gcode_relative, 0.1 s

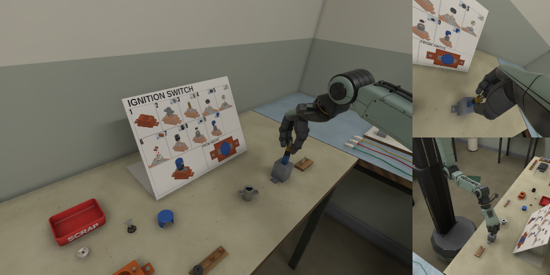R 585 -152 131, -2 2 -100, 85 -53 -3, 21, tips 19 36 148, 31 76 150, 8 77 150, -13 49 80. Base. Camera 320 458 508, 63 -58 -52, -65 -76 7

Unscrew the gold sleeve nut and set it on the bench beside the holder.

G91 G1 X0.0 Y0.0 Z0.0 A0.0 B0.2 C-6.3 S21.4
